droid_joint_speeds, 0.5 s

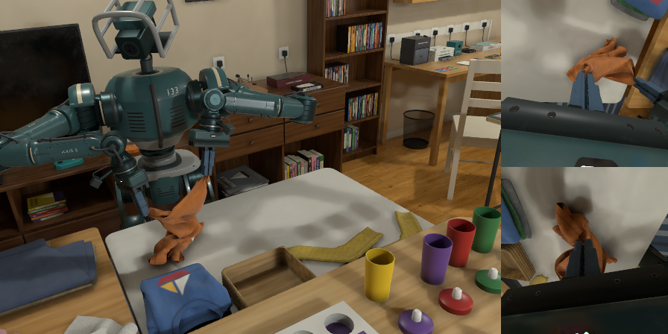R joints 87 44 -90 128 80 -77 -30, 368 -95 898, 13 20 -97, -90 -39 -20, 3. L joints 82 46 -69 136 -96 91 100, 347 102 972, 24 -22 -95, 17 -95 27, 3. Torso joints 340. Base. Camera 1443 -96 1496, -87 26 -42, 31 95 -6

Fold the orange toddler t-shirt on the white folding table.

[0.18, 0.09, 0.20, 0.12, 0.10, -0.03, -0.26, 0.96, 0.11, 0.08, 0.08, 0.07, -0.01, 0.09, 0.00, 0.95, 0.000, 0.000, 0.000, 0.000]
